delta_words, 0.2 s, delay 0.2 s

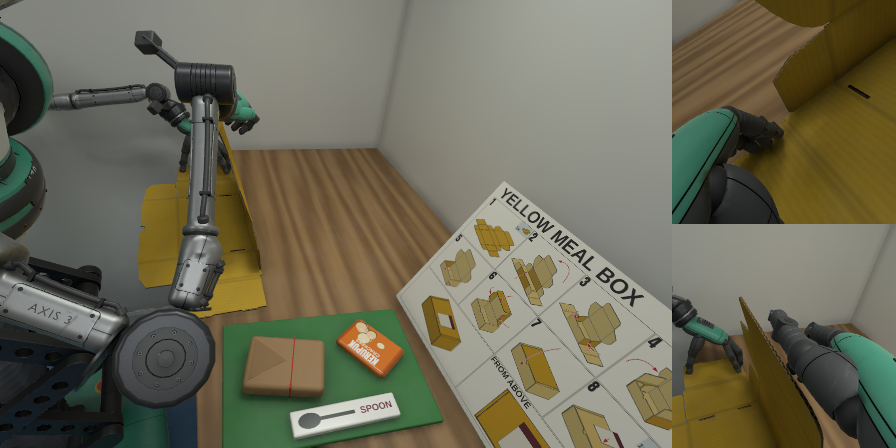R -195 294 666, -38 86 36, 37 -22 91, 0, tips 64 96 80, 24 80 105, 4 85 111, -13 78 106, -31 69 91. L -298 533 943, 8 97 -24, -99 6 -9, 96, tips 15 12 123, 21 -106 124, 4 -106 126, -12 -107 121, -28 -104 102. Base. Camera 1350, 8 58 81, 99 -13 0

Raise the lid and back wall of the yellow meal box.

R left 37 down 27 near 27 tipaway 2 ccw 18 tipleft 5t501500499i500500501m500500500l500500500 L left 1 down 17 away 1 tipnear 1t497495501m496497500r500500500 B500500500
